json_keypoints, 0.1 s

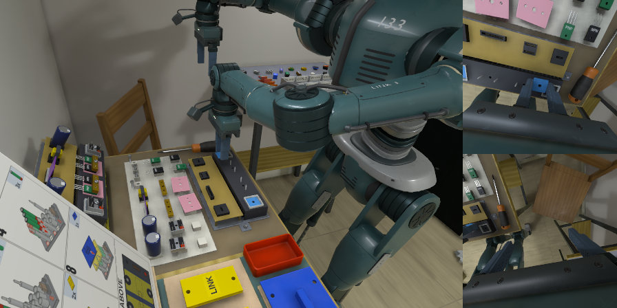R 333 -395 217, 0 0 -100, 0 -100 0, 110. L 364 -131 70, 0 0 -100, 2 -100 0, 28. Base. Camera 609 520 534, -32 -76 -56, -94 35 6
{"right": {"points": [333.1, -395.2, 336.8, 333.1, -330.3, 216.8, 333.0, -460.3, 216.9]}, "left": {"points": [364.2, -131.2, 190.2, 364.8, -154.9, 70.2, 364.1, -106.9, 70.3]}, "base": [0.0, 0.0, 0.000]}

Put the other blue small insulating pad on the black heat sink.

{"left": {"points": [347.0, -158.0, 187.2, 347.3, -181.1, 67.2, 347.0, -135.1, 67.2]}, "base": [-0.2, -0.1, 0.000]}
